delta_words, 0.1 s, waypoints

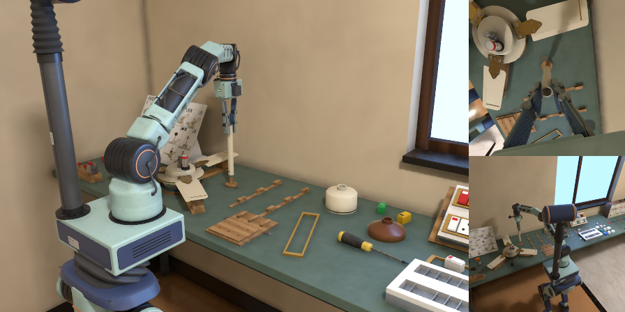R -31 452 1705, 0 100 0, 67 0 74, 21. Base. Camera 689, -1 31 95, 100 3 0

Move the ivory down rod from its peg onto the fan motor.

R up 6 tipaway 0 close 8 B500499500
